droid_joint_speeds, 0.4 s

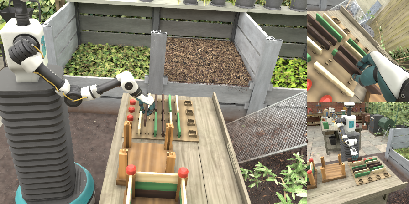R joints 34 -1 81 -2 -78 0, 614 -220 137, 0 0 -100, 100 0 0, 7, tips 16 35 124, 21 59 126, 4 56 125, -13 53 122, -27 53 110. Torso joints 457. Base. Camera 393 -1543 1045, 16 83 -53, 99 -16 5

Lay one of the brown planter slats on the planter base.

[0.01, 0.42, 0.52, 0.42, -0.53, 0.03, 1.00, 0.000, 0.000, 0.000, 0.000, 0.000, 0.000, 0.000, 0.000, 0.000, 0.000, 0.000, 0.000, 0.000, 0.000, 0.000, 0.000, 0.000, 0.000, 0.000]
